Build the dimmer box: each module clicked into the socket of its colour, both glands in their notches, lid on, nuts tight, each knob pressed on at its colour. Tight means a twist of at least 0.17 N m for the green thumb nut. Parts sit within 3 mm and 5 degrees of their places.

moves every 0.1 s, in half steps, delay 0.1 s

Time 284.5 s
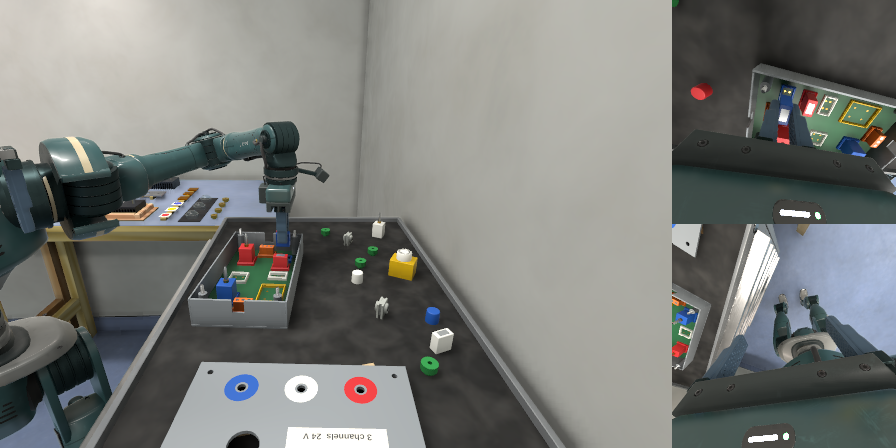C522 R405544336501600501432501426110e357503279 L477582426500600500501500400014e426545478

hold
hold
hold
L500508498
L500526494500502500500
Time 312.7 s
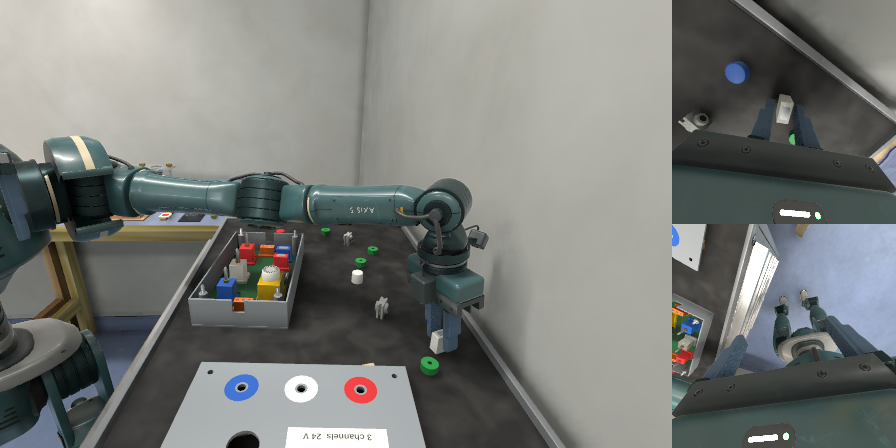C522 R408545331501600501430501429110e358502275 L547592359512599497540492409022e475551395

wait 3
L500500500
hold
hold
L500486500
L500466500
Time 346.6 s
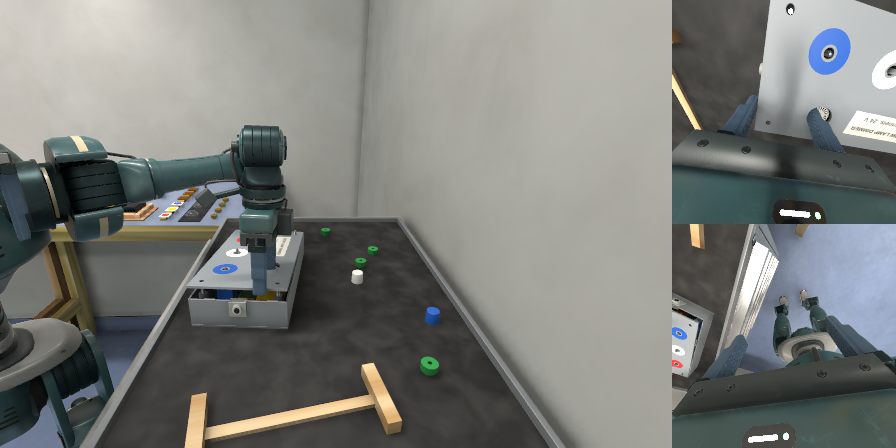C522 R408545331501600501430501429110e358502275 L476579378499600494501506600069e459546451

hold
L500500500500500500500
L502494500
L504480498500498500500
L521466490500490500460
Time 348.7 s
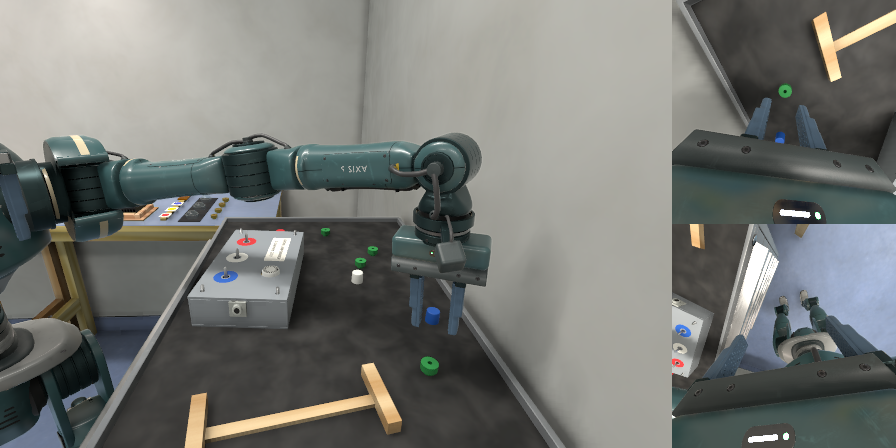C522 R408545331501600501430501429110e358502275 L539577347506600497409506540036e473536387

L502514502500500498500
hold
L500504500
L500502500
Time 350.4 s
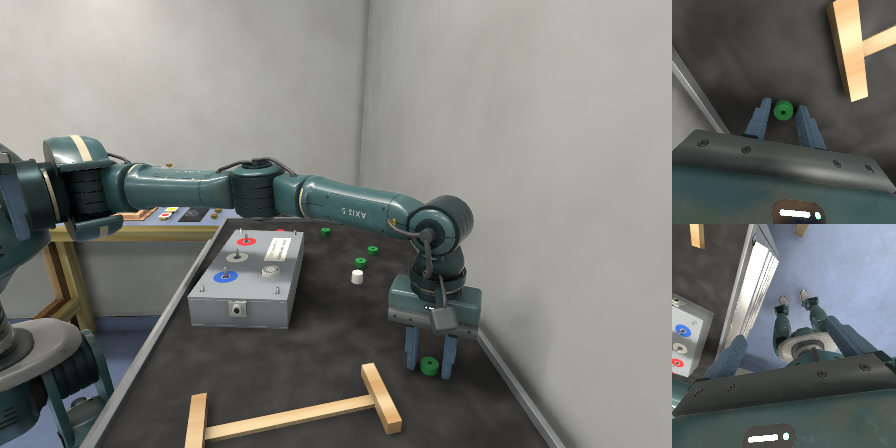C522 R408545331501600501430501429110e358502275 L539595347505600498408506539036e474544391

hold
hold
hold
hold
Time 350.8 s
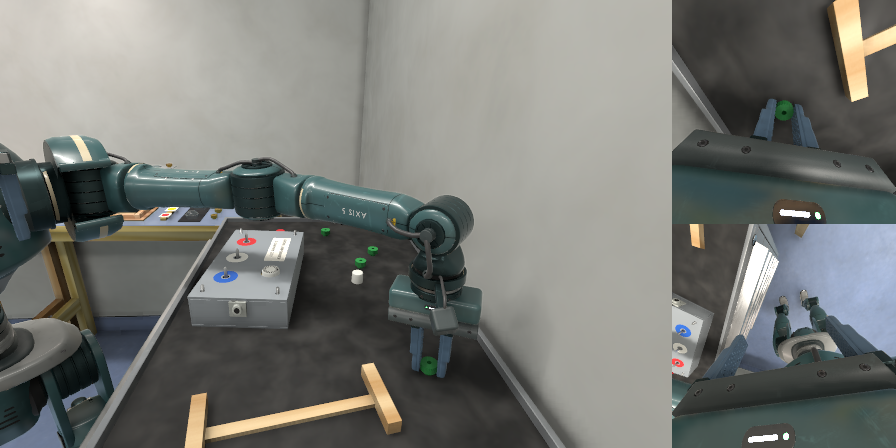C522 R408545331501600501430501429110e358502275 L539595347505600498408506539023e474544390

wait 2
L500486500
L500466500
L500432500
L496410500
L475406510500496502500
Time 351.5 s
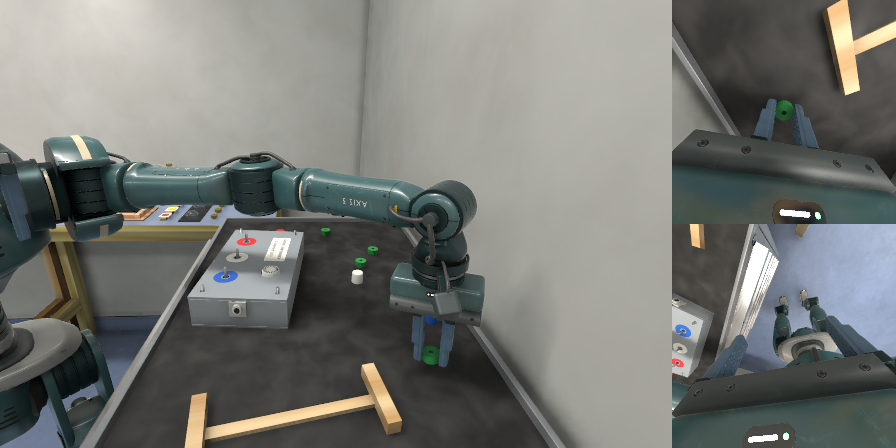C522 R408545331501600501430501429110e358502275 L539588347505600498408506539023e474541389

L454418522500492502500
L435444534500490502500e503474604
L421474537500488504500
L409492540500486504500
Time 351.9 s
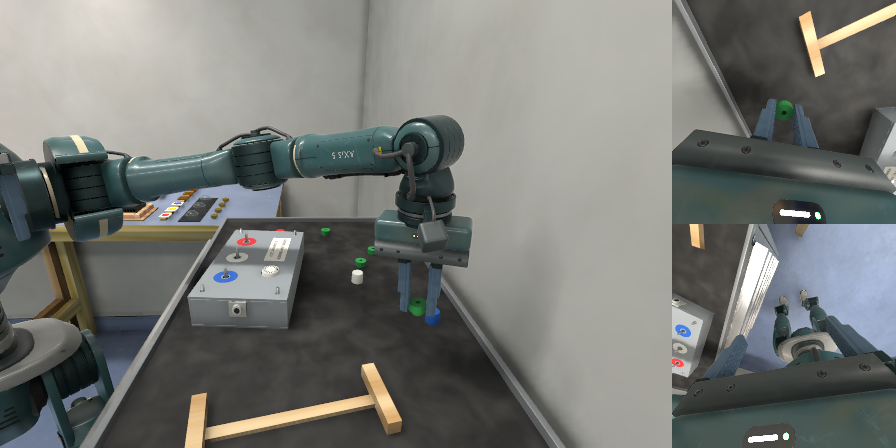C522 R408545331501600501430501429110e358502275 L531571351505600499407506536023e474533401

L398494545498484504500
L386494552499484506500
L380492555501482506500
L382492553501482506500
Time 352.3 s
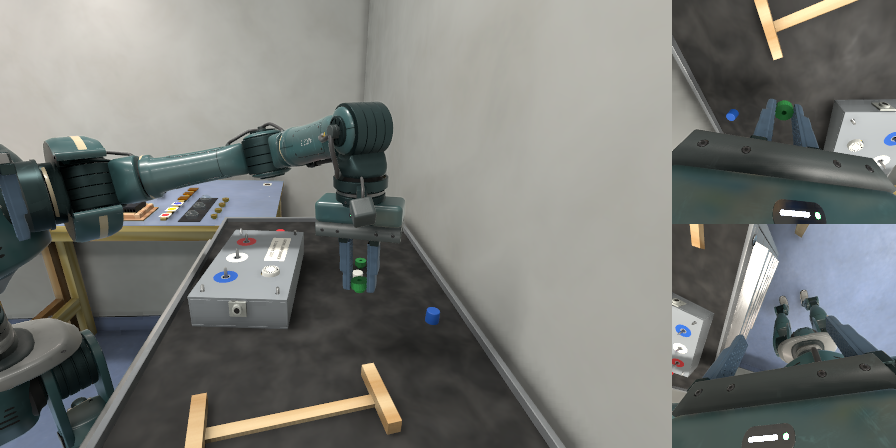C522 R408545331501600501430501429110e358502275 L511569361504600499403504525023e471535423

L390492548501484506500
L403494543501486506500
L429496532500488504500
L454498520500492504500
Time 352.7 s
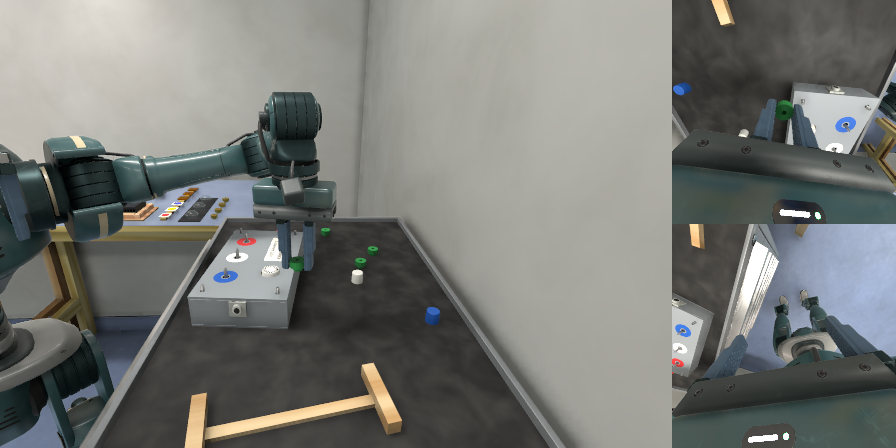C522 R408545331501600501430501429110e358502275 L488567371501600500401501514023e466539438

L477506510
L492510503
L500510500
L500506500
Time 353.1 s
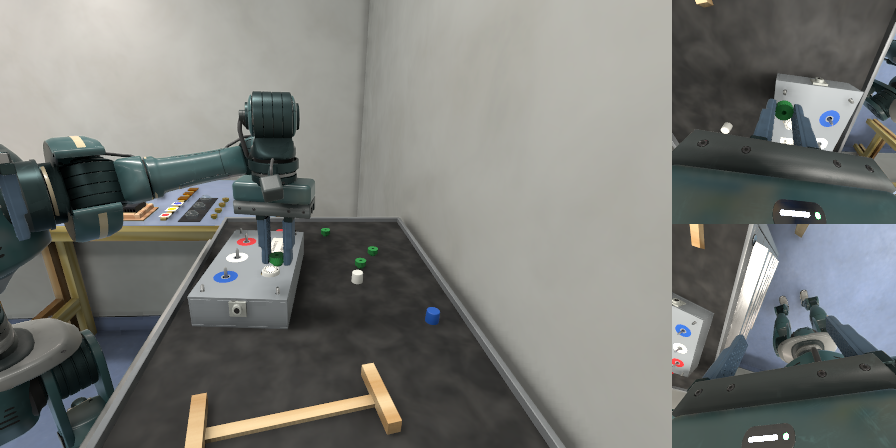C522 R408545331501600501430501429110e358502275 L482568374500600500401500511023e465540442

L500504500
hold
hold
hold
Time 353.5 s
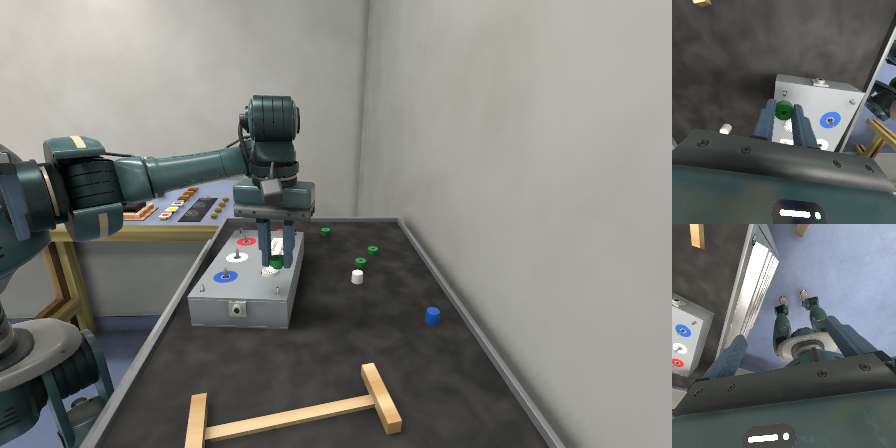C522 R408545331501600501430501429110e358502275 L482569374500600500401500511023e465540442

L500512500
L498530498
L498540498
L498540500
L500532500
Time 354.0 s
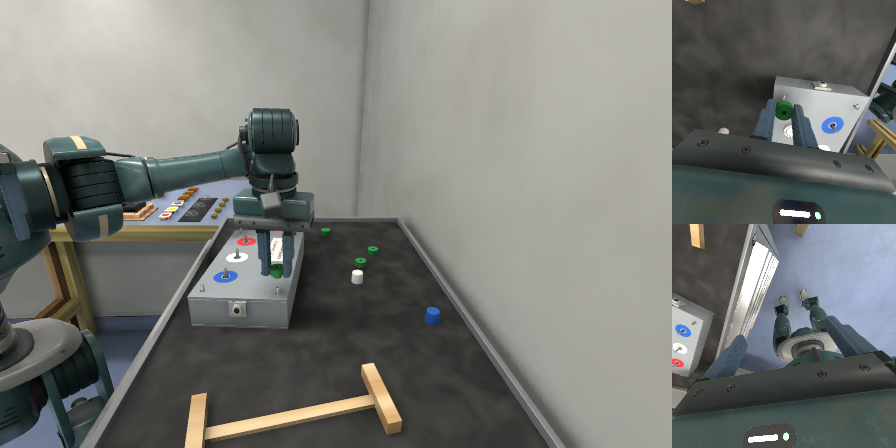C522 R408545331501600501430501429110e358502275 L482574374500600500401500511023e464542443

L500524500
L500516500
L500514500
L500512500
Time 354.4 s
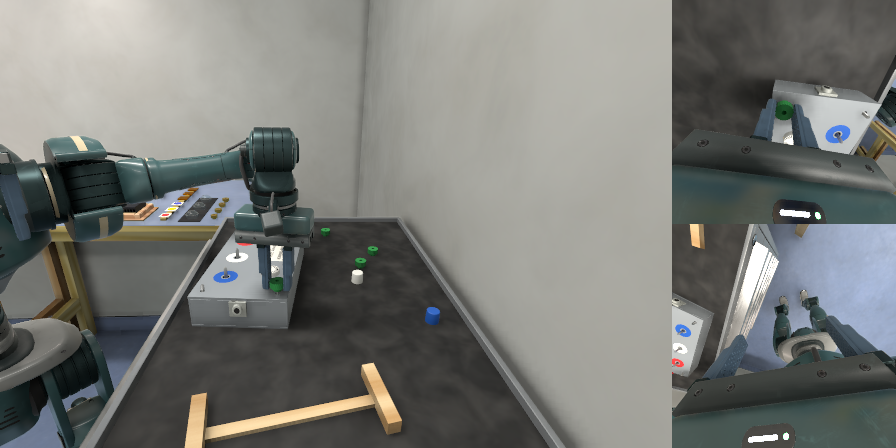C522 R408545331501600501430501429110e358502275 L482579374500600500401500511023e464543444

hold
L500510502
L500508502
L500506502500500500500
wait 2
L500506500500524500500
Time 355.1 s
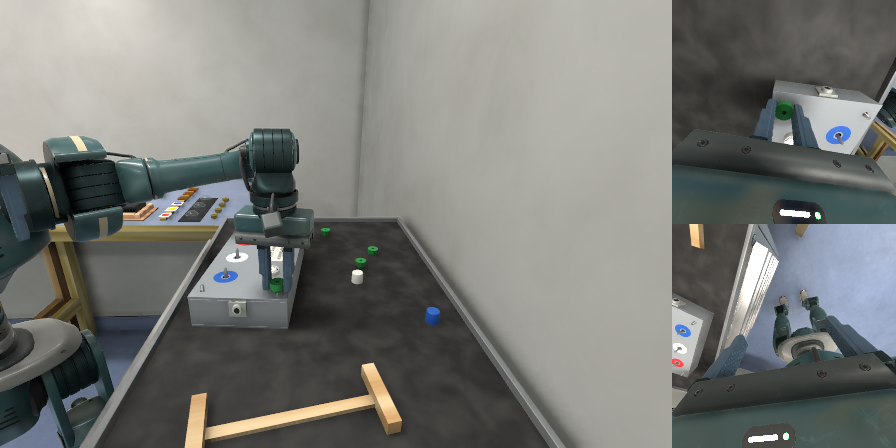C522 R407545331501600501430501429110e358502275 L482579374500600500401500511023e463543444

L500506500500550500500
L500506500500580500500
L500506502500602500500
L500506502500614498500
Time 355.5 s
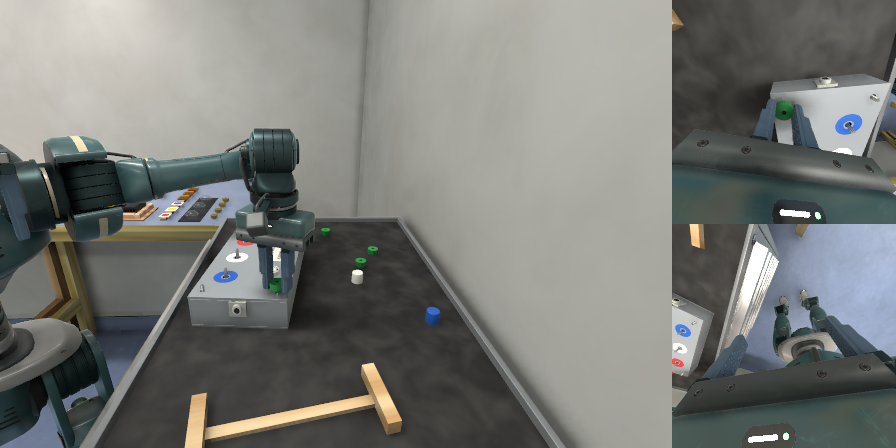C522 R407545331501600501430501429110e358502276 L482579374500600500409500541023e464543444

L500506502500616498500
L498506500500616500500
L498506502500616500500e498498500
L498506502500616500500
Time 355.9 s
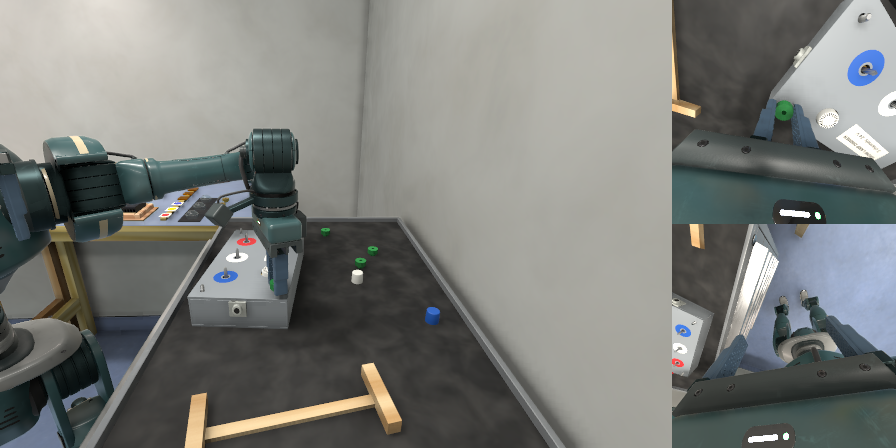C522 R408545331501600501430501429110e358502275 L482579374500600500467500594023e464544444

L498506502502616500500
L498506502502618500500
L498506502502618500500
L498506502502616500500
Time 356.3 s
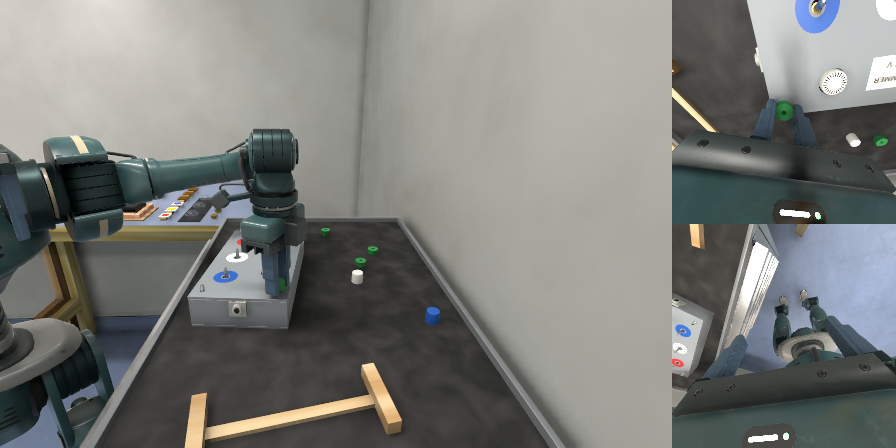C522 R408545331501600501430501429110e358502275 L482579373500600499547500588023e464544444

L498506502502616500500
L500506502502616500500e496496504
L500506502502616500500
L500506502502616500500
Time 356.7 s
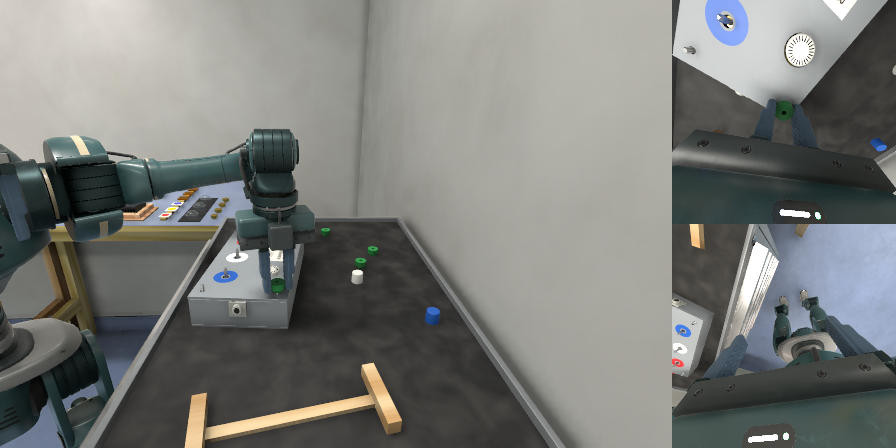C522 R408545331501600501430501429110e358502275 L482579373500600499594500535023e464544444

L500506502502618498500
L500506502502618498500
L500506502502616500500
L500506502502616500500
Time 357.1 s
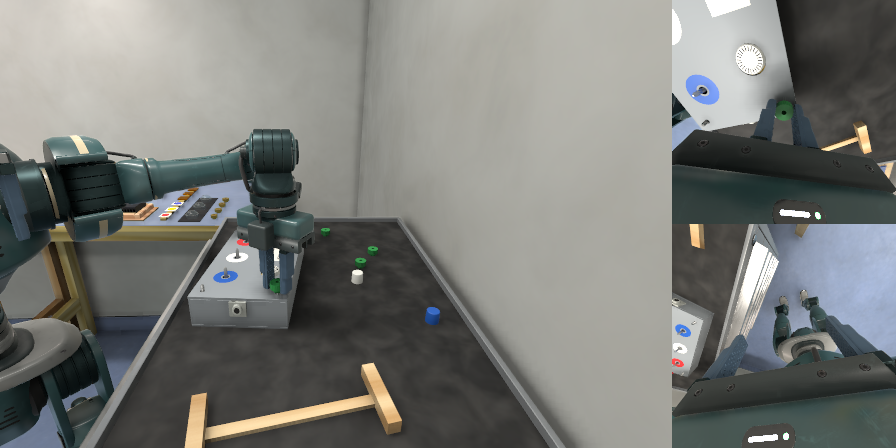C522 R407545331501600501430501429110e358502275 L482579373500600499589500455023e464544444

L500506502502616500500
L500506502502618500500
L500506502502616500500e498496500
L500506502502616500500
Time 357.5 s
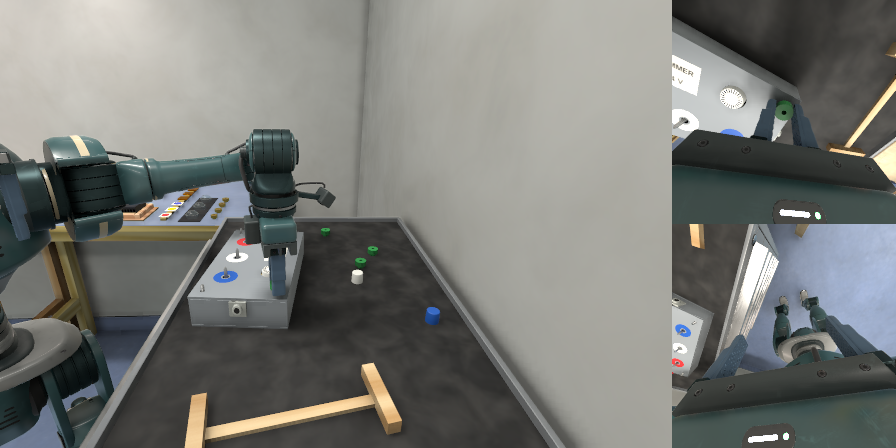C522 R407544331501600501430501429110e358502275 L482579373500600499517499402023e464545444

L500506502502616500500
L500506502502618500500
L500506502502614500500
L500506502502594498500
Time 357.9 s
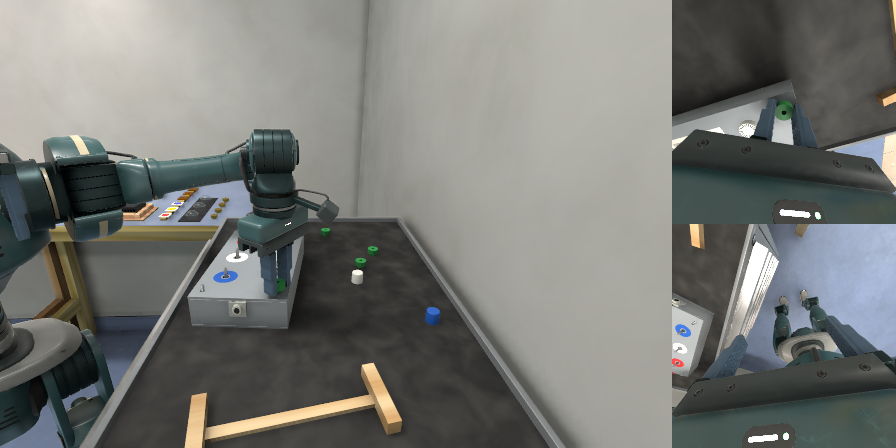C522 R407544331501600501430501429110e358502275 L482579374500600499439499420023e464544444

L500506502502568498500
L500506502502538500500
hold
hold
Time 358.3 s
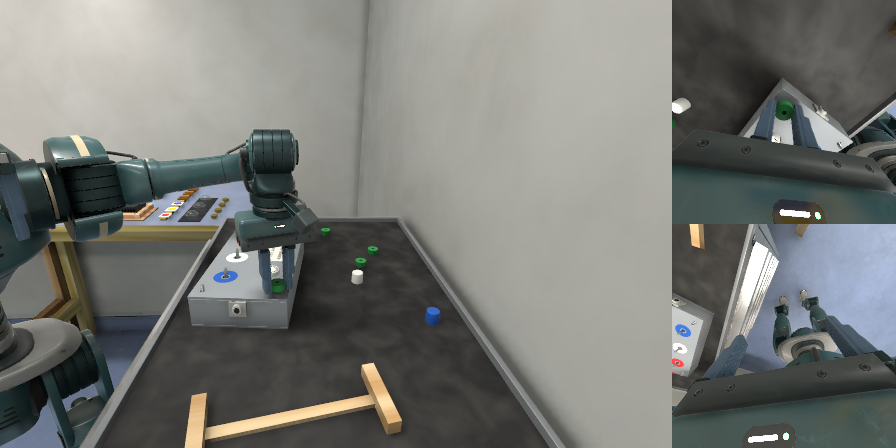C522 R407545331501600501430501429110e358502275 L482580374500600499409500459023e464545444

hold
L500500500500500500500
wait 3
L500504500500478500510
L500506502500450500506
